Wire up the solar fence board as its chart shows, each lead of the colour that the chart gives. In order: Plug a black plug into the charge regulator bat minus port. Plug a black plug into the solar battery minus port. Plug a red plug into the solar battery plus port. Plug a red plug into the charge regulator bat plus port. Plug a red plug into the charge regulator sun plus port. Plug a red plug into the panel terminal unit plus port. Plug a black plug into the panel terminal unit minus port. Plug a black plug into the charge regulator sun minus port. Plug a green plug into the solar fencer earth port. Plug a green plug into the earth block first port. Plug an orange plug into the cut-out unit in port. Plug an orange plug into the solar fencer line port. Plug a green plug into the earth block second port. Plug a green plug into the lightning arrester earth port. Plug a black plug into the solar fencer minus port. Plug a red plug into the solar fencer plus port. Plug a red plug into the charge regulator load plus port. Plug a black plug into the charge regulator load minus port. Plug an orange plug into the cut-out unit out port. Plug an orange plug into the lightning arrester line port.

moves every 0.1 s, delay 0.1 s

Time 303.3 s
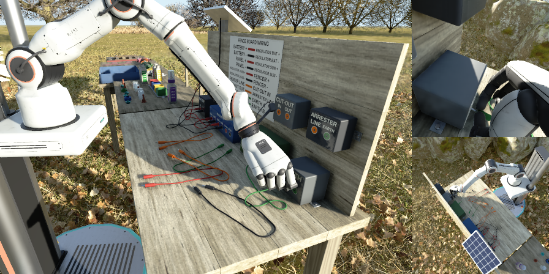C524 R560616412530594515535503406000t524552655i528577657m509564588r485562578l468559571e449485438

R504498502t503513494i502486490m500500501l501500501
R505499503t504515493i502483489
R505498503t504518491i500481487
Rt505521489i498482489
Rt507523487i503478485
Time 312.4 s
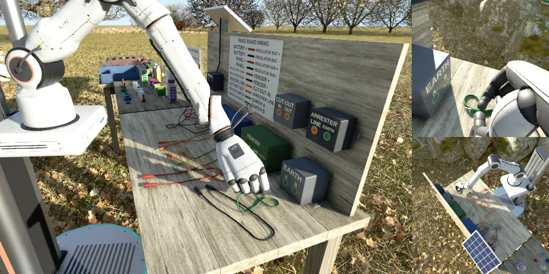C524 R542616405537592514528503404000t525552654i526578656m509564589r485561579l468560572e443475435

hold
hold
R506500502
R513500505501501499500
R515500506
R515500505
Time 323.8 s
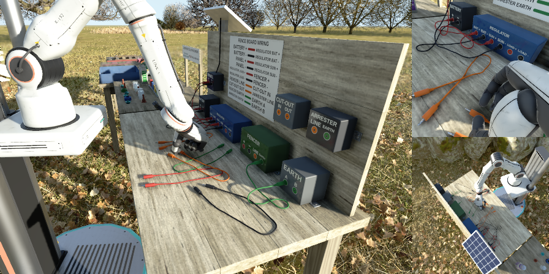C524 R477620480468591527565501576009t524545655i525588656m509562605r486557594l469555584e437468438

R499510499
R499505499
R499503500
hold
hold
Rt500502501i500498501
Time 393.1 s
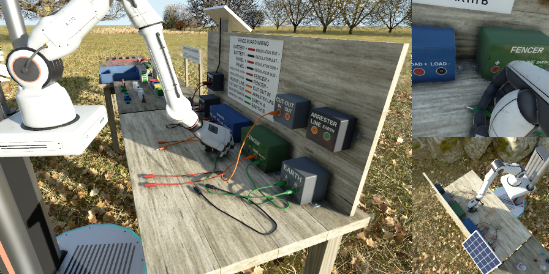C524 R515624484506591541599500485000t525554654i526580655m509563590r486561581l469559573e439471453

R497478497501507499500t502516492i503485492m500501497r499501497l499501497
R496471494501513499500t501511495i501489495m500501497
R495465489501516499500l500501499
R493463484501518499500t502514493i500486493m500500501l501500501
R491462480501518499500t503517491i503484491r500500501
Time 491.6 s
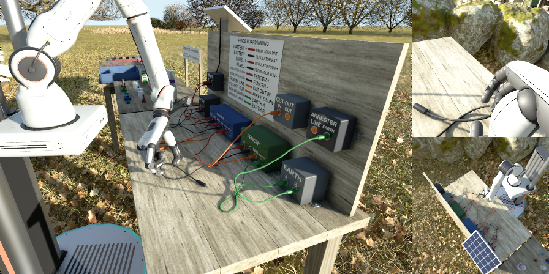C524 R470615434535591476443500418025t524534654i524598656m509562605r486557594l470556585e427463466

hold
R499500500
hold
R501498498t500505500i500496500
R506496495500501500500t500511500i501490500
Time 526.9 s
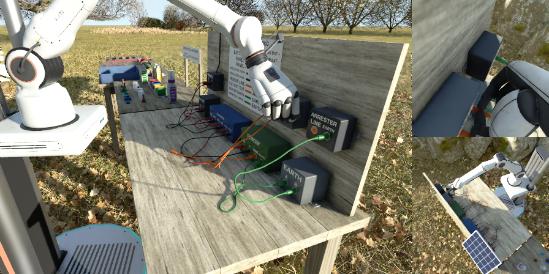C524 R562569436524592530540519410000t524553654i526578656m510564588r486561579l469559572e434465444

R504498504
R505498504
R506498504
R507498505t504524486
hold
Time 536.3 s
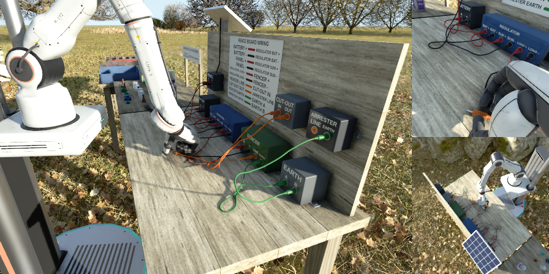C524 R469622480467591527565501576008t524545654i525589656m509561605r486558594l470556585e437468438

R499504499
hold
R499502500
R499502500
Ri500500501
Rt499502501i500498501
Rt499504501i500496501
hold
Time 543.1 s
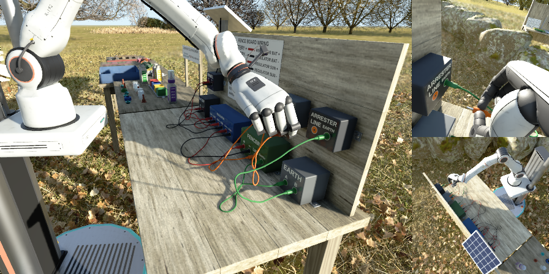C524 R554568401541591502530489405000t525553654i526578656m509564588r485562579l468560572e426458438

hold
R499498500500500499500t503523487i505478486
R499499500t502518490i504482489m500500499r500501499l501500499
Rt501514493i503486492m500501498r500501498l500501498
Rt500511495i502489494l501500499
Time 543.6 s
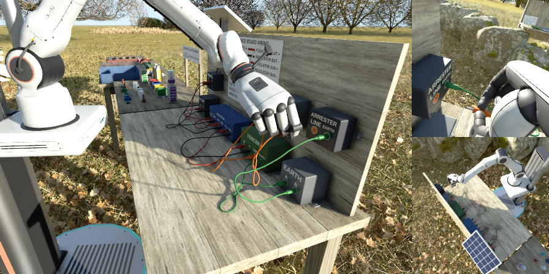C524 R555568401541591502528490405000t525553654i526578656m509564588r485562578l468560571e428460439

R500499500m500500501r500500499
R506499502500499500500r500500501l501499501
R514499505500498501500
R517499506499498501500
R517499506499498500500
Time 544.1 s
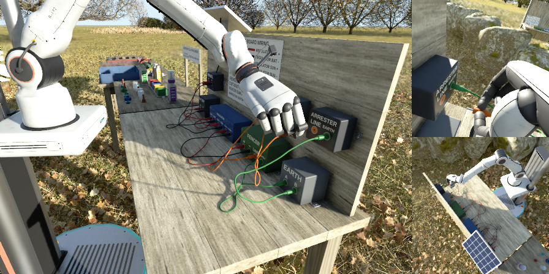C524 R559569402540592503530490405000t524553655i526578656m509565588r486562578l468560571e430461439

R518499507500499500500
R518499507t501513493i502488493r500499501l501500501
R514499505
R510498504t502515492i503486492
R507498503t501511494i502489494r500501499
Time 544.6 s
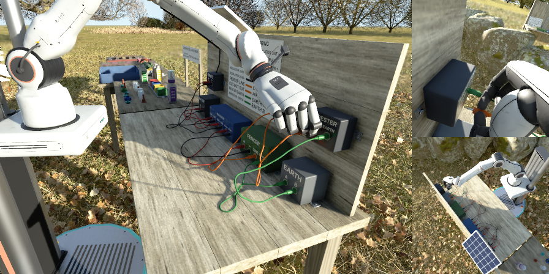C524 R569569405539592503531490405000t524553655i526578656m509565588r486561579l468560572e436467440

R505499502
R504499502
R503499502
hold
hold
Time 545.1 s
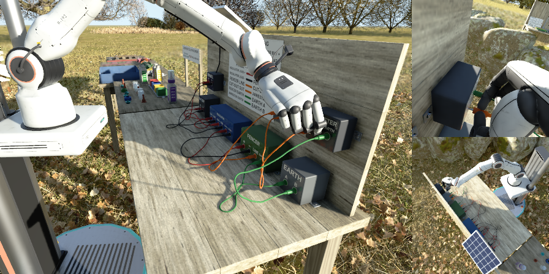C524 R571569406540592503531490405000t524553654i526578656m509565588r486562579l468560572e438469440

hold
R500499501499500501500
R500499501499500502500
R501499502499500502500t501513494i502488493
R501500502t502515493i503486492
R503499503t502518491i503483490
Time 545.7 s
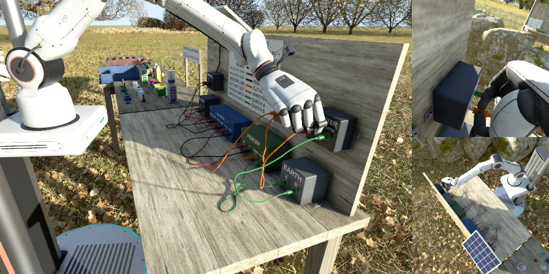C524 R572569407538593502531489406000t524553654i526578656m509565588r486562579l468560572e439470441

R504499504t502520489i504481488
R506499505t503522488i503478486
R507499506t504524487i500476483
R506500504t507523487
hold
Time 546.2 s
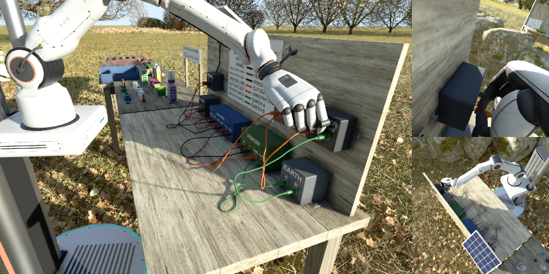C524 R574569408537593502531489405000t521554654i526579657m509565588r486562579l468560572e441472441

hold
hold
R501499502
R499499501
R497499500
hold
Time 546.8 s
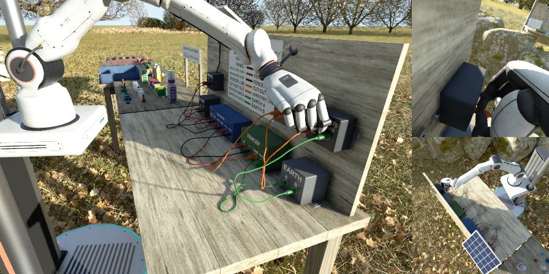C524 R574569408537593502531489406000t522554654i527579657m509565588r486562579l468560572e441472441

hold
R500500501t505518491i503481488
R502500502t502506497i501493496
Rt500499500i500501500
R501499501t500499500
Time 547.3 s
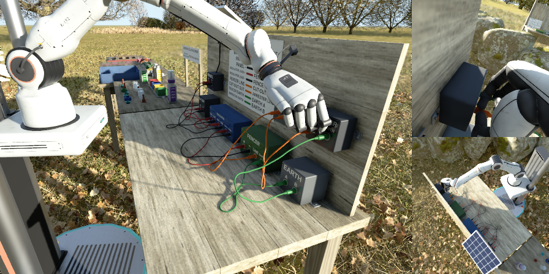C524 R574569408537593502531489406000t522554654i527579657m509565588r486562579l468560572e441472441

R500500501t500498500i500502500
Rt500497500i499502500
Rt501494500i499507500m500499503r500499502l500499502
Rt501493500i498509499m500498509
Rt502495500m500497510r500498506l501498506
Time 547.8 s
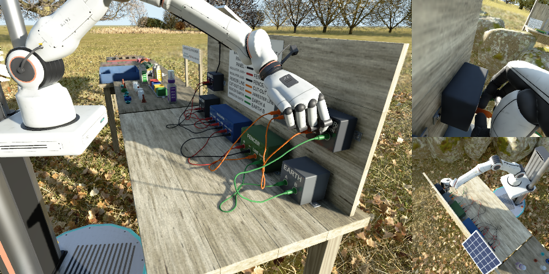C524 R575569408537593502531489406002t522550654i526583657m509564589r486562579l468560572e441473441

Rt502498501i499505500m500498511r500497510l502497508
R498499499m500500508l501498505
R498499498r500501505l500500502
Ri499500500m499501503r500500503l500500502
Ri500498500
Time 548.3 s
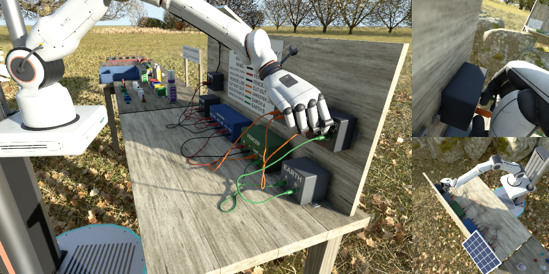C524 R574569408537593502531489406010t524545655i525591656m509562604r486558590l469556580e441472441

Ri500497500l501500502
Rm500500501r500499502l501500502
hold
Rl500499502
Rl500499501
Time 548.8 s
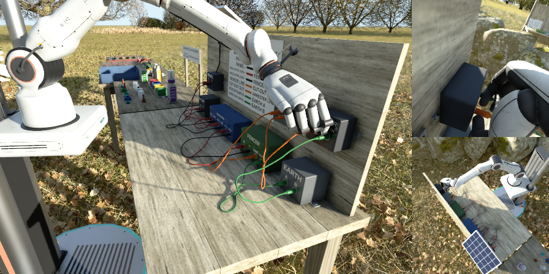C524 R574569408537593502531489406009t524545655i525589657m509562605r486557594l470556584e441472441

Rt500499500i500499500
R497495499
R493486498
R484477499499499499500
R472471503498497496500
R464474508499496496500
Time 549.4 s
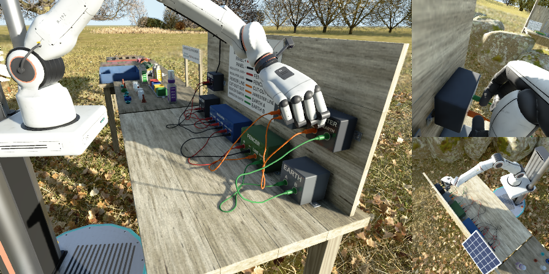C524 R570562408539592501532487406010t524544655i525589657m509562605r486557594l469555584e437468441

R459480512501496498500
R458486515503497500500
R458490517504497501500
R458492518505497502500
R458493518506497503500
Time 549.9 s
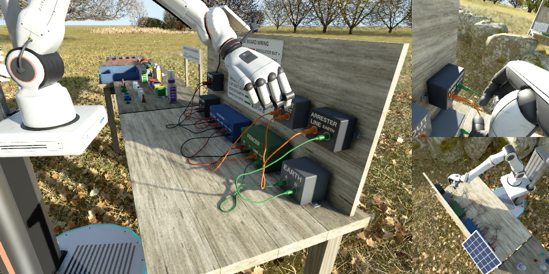C524 R548553416542590507538489408010t524544655i525589657m509562605r486557594l469555584e416451443

R458494519506497503500
R459495519505497503500
R464497517504498503500
R472498513504498502500
R484499508
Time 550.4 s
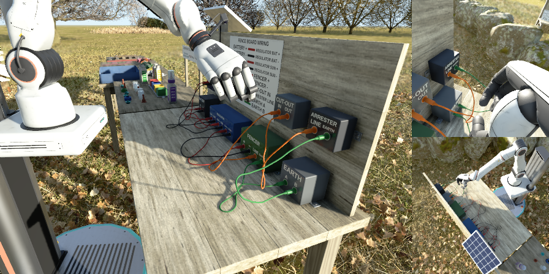C524 R527550426540590516542498409010t524544655i525589657m509562605r486557594l469555584e396443444

R493499503
hold
hold
R500500500500500501500
hold
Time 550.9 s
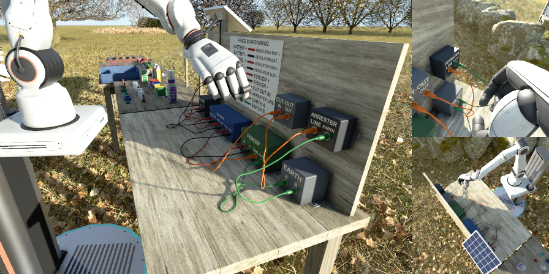C524 R524550428539591518542500409010t524544655i525589657m509562605r486557594l469555584e392442444

Rt500497500i500503500
Rt500491500i499508500
R499499499t499488500i498512499
hold
hold
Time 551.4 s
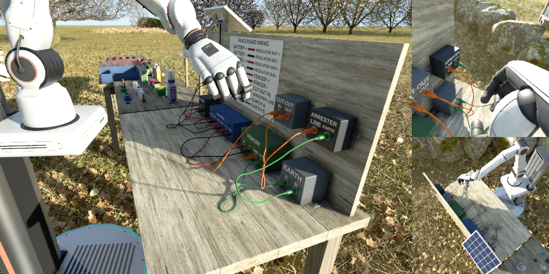C524 R525550428538591518542500409025t524535655i524599656m509562605r486557594l469555584e392442444

Ri500501500
hold
hold
hold
hold
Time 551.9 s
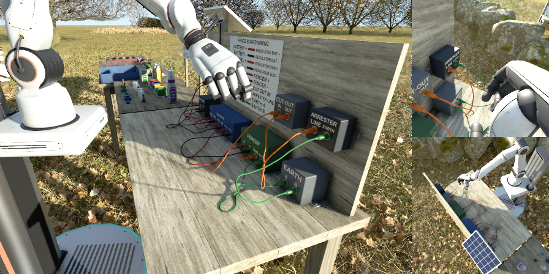C524 R525550428538591518542500409029t523532655i523601656m509562606r486557594l469555584e392442444

hold
hold
hold
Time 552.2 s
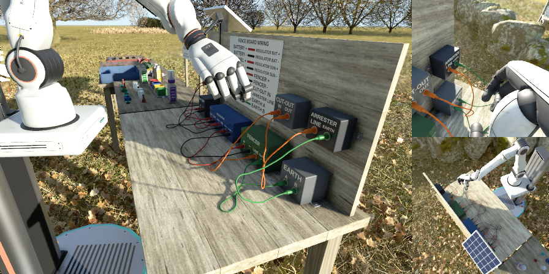C524 R525550428538591518542500409029t523532655i523601656m509562606r486557594l469555584e392442444

hold
hold
hold
hold
hold
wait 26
done
